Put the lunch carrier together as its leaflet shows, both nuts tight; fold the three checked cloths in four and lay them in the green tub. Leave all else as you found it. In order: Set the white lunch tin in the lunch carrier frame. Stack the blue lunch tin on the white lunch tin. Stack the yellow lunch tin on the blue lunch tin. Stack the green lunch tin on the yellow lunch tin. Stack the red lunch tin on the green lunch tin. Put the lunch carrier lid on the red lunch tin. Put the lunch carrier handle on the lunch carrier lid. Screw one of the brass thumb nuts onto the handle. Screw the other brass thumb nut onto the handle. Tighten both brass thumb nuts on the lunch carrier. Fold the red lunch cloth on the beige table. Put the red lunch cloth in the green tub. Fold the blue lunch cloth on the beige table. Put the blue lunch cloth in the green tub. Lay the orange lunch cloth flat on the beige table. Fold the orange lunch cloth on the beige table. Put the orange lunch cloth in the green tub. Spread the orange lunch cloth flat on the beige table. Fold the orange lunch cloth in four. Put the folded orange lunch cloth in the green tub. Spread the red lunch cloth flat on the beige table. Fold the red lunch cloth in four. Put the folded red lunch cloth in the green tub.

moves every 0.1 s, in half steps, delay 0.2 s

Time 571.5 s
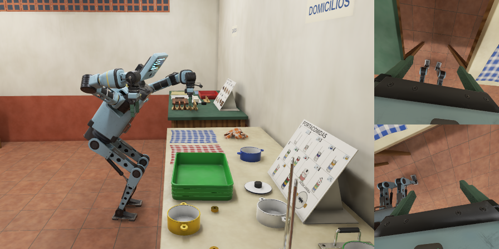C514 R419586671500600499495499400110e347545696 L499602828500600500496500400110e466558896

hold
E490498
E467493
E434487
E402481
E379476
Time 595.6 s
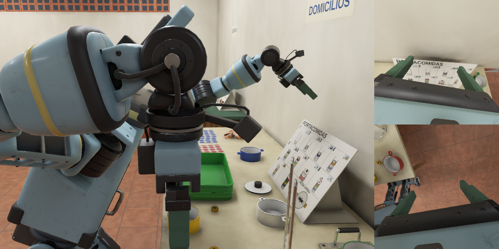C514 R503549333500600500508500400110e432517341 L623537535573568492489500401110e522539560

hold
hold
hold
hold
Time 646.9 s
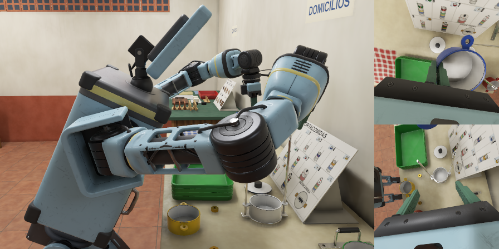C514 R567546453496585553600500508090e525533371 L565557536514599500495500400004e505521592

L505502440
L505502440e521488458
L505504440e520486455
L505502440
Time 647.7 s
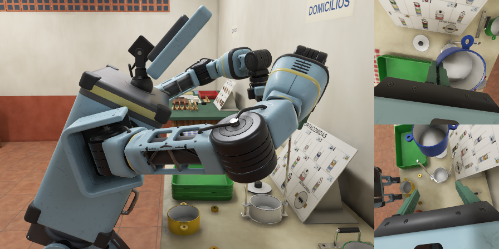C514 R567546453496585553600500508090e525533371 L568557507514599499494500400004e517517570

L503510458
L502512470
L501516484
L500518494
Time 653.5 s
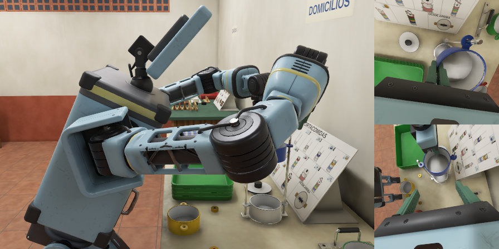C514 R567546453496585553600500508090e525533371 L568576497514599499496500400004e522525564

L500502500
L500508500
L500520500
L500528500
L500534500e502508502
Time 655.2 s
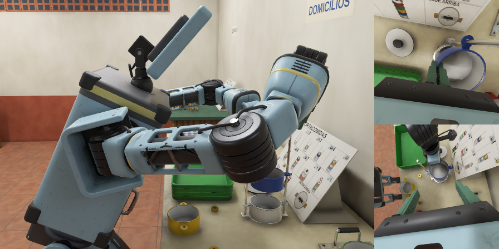C514 R567546453496585553600500508090e525533371 L568604497514599499496500400004e525538565

L500540500
L500536500
L500530500
L500524500
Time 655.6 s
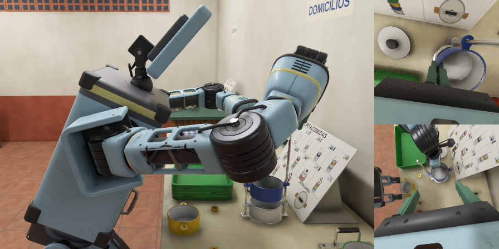C514 R567546453496585553600500508090e525533371 L568612497514599499496500400004e525541564

L500518500
L500512500
L500508500
L500506500
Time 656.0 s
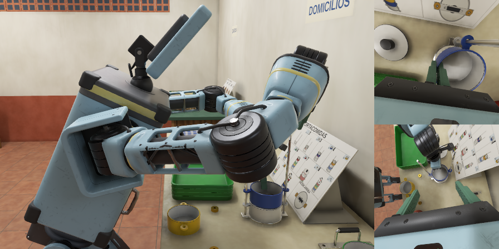C514 R567546453496585553600500508090e525533371 L568617497514599499496500400004e526545564

L500506500
L500506500
hold
hold
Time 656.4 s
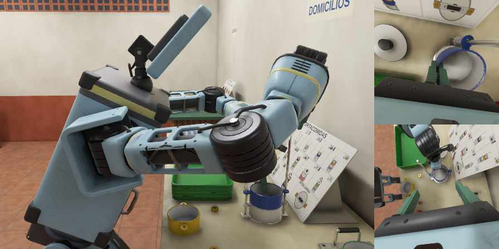C514 R567546453496585553600500508090e525533371 L568618497514599499496499400004e526546564

L500504500502500500524
L500502500
L500500500
hold
hold
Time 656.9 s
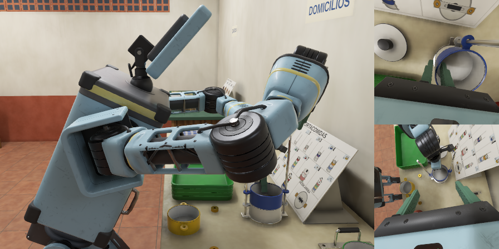C514 R567546453496585553600500508090e525533371 L568618497513599499496500400028e526546564

hold
L500496500
L500490500
L500480500
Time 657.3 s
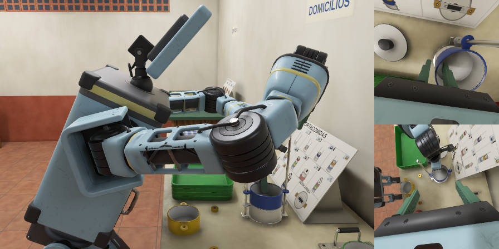C514 R567546453496585553600500508090e525533371 L568618497514599500496500400028e526546564

L500472500
L500464500
L500458500e496472504
L500456500e496470502
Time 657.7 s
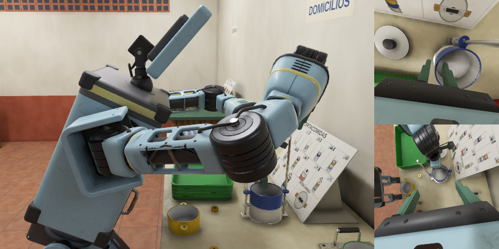C514 R567546453496585553600500508090e525533371 L568612497514599500496500400028e526543564

L500458502
L499460508
L499462516
L498464528
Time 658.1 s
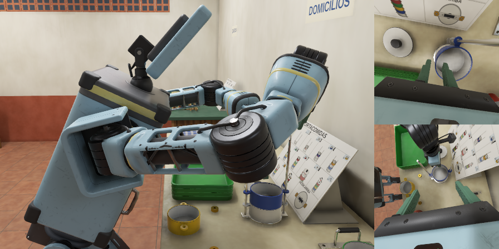C514 R567546453496585553600500508090e525533371 L568603498514599500496500400028e525537565

L497466540
L496468550
L496470556e476482548
L496470556e474482544
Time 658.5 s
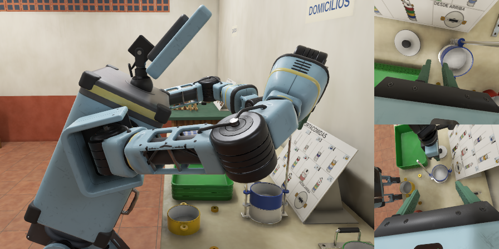C514 R567546453496585553600500508090e525533371 L568596504514599499496500400028e522535570

L496470554e474488544
L496472548500500500500e477492538
L497476542e480490530
R500502500 L498486528
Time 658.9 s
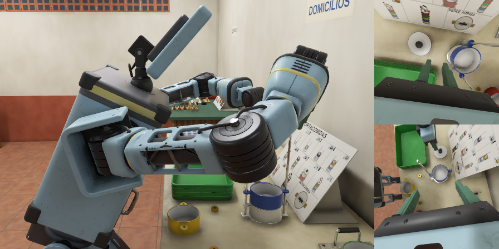C514 R567546453496585553600500508090e525533371 L567588518514599499496500400028e516531582

L499492516
L499496508
hold
hold
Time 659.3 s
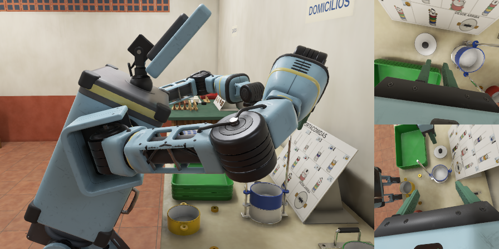C514 R567547453496585553600500508090e525532371 L566586522514599499496500400028e514530585

R494504500498500500500 L502498500500502500500
R486508499496500500460 L500494502498508498540
R476514498494498500460 L498486502498514496540
R464522497492498499460 L498478502496520494540
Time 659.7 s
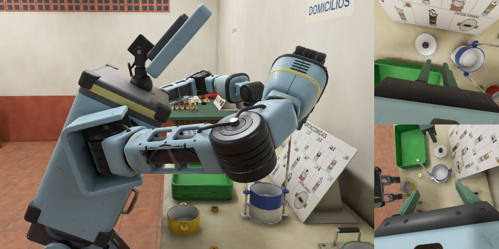C514 R566547453496585552600500508087e525532371 L566586522514599499494500400030e514530585

R454528494490500499469 L498472502496526494539
R446532496488500499500 L498472504494530494500
R444532496486498499500e483494481 L498470502494532494500
R444534496486498499500 L498470504494532494500e485494517
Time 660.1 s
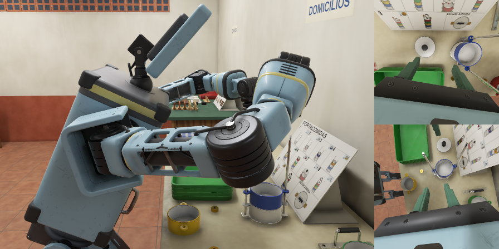C514 R556553452496589545600499509035e523534366 L566580523518598492475497403090e511530589

R446532494486498499500 L496470504496532494500
R446530494486498499500 L496468502496532494500
R446534494486498501500 L498470502494532494500
R446534496486498501500 L498470504495532492500
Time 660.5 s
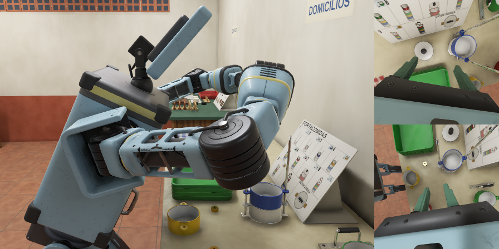C514 R544560451497594535599499510035e520533364 L565573523520597484451496413090e508529593

R444534496486498499500 L496470504495532492500
R444532496486500499500 L496468502494532494500
R446532496488500499500 L496468502494530494500
R448534498488498499500e502492504 L496470502494530494500
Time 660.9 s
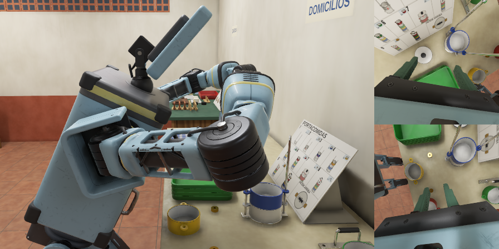C514 R534567450498596526599499511035e520533363 L564568524521595476434496425090e506530595

R454538504488498499500 L496470504494532494500
R461542511488498499500 L496470504497532492500
R471548518490498501500 L496470502496532494500e496498504
R476550524492500501500 L496470498494532494500e496494502
